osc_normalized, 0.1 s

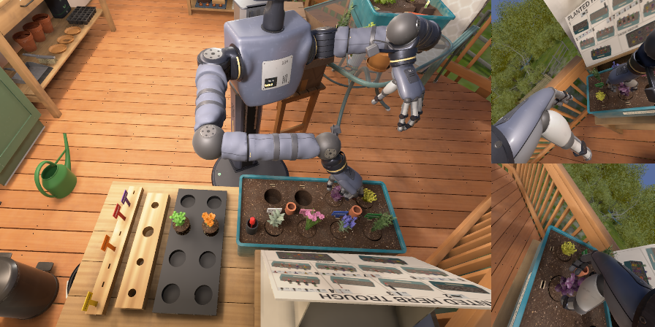R 578 11 988, 1 -3 -100, 70 71 -1, 51, tips 15 14 124, 24 80 125, 6 80 125, -10 41 63, -22 39 57. L 485 169 1191, 0 0 -100, -100 0 0, 96, tips 15 12 123, 21 -106 124, 4 -106 125, -13 -107 122, -28 -104 102. Base. Camera 805 -456 1699, -51 26 -82, 41 91 4

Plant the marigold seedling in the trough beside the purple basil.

[-0.003, -0.002, 0.086, 0.000, 0.000, 0.000, -0.05, 0.000, 0.000, 0.000, 0.000, 0.000, 0.000, 0.000, 0.000, 0.000, 0.000, 0.001, 0.006, 0.000, 0.000, 0.000, 0.000, 0.000, 0.000, 0.000, 0.000, 0.000, -1.00, 0.000, 0.000, 0.000, 0.000, 0.000, 0.000, 0.000, 0.000, 0.000, 0.000, 0.000, 0.000, 0.000, 0.000, 0.000, 0.000, 0.000, 0.000]
